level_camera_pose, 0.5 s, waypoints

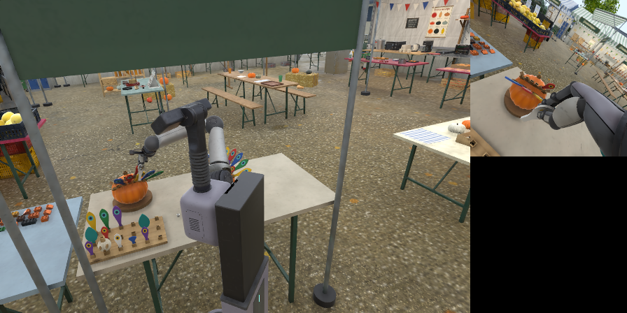R -506 621 1218, -31 95 -6, -42 -8 90, 0, tips 12 30 104, 20 41 105, 5 42 105, -9 36 47. Base. Camera 936, -2 43 90, 100 5 0
R373655555469595494458492590000t500500500i500500500m500500500r500500500 B500500500

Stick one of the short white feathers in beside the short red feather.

R383650591444582487454482587000t504530484i494483491m498485490 B501500500
